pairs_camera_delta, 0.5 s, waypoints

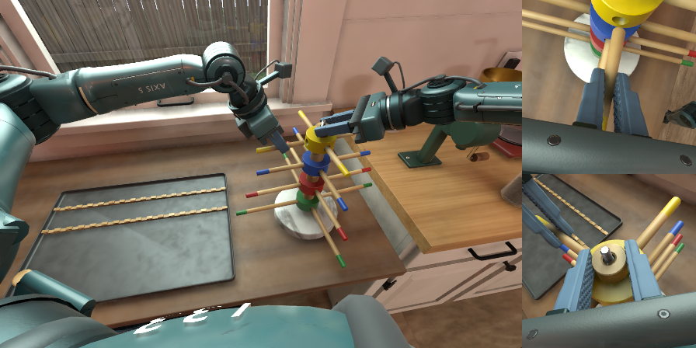R 137 -104 527, -77 7 63, 45 -63 63, 30. L 45 -64 529, 50 50 71, 28 68 -68, 11. Base. Head 21 45. Camera 619, 0 -71 -71

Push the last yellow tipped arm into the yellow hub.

R: position x=-5 y=+7 z=+6 rotation rx=-0.6 ry=+0.0 rz=-0.6 grip=-10 | L: position x=+25 y=-6 z=+3 rotation rx=+0.5 ry=+0.9 rz=-0.8 grip=-11 | base forward=+0 left=+0 turn_left=+0.0 | head pan=-0.1 tilt=+0.0
